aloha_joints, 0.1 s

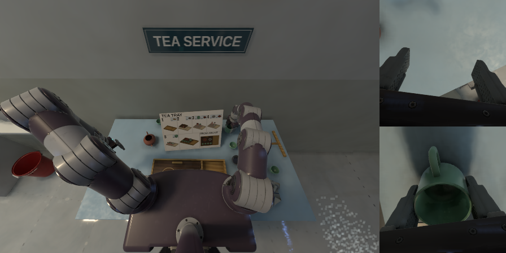R joints 15 81 13 47 0 39 -123, 558 -321 37, 1 0 -100, -95 -30 0, 67. L joints 49 28 26 109 0 17 -4, 281 441 198, -1 -1 -100, -71 70 0, 94. Torso joints 843. Base. Head 0 57. Camera 13 1 906, 54 0 -84, 0 -100 0
[0.855, 0.490, 0.459, 1.899, 0.002, 0.299, -0.062, 1.00, 0.262, 1.410, 0.224, 0.815, 0.002, 0.686, -2.139, 0.71, 0.843, 0.000, 0.000, 0.000, 0.001, 0.996]

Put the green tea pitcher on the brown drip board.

[0.856, 0.490, 0.460, 1.900, 0.003, 0.299, -0.064, 1.00, 0.262, 1.310, 0.253, 0.891, 0.002, 0.679, -2.139, 0.60, 0.843, 0.000, 0.000, 0.000, 0.001, 0.996]
